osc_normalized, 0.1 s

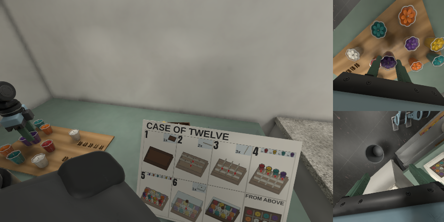R 330 -303 190, 0 1 -100, 0 100 1, 110. L 83 778 100, 1 0 -100, 32 95 0, 40. Base. Head 42 35. Camera 158 59 523, 61 55 -57, 67 -74 0

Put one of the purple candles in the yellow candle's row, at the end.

[0.000, 0.000, 0.000, 0.000, 0.000, 0.000, -1.00, 0.123, -0.093, 0.030, -0.008, 0.007, 0.015, 0.41, 0.000, 0.000, 0.000, 0.000, 0.000]
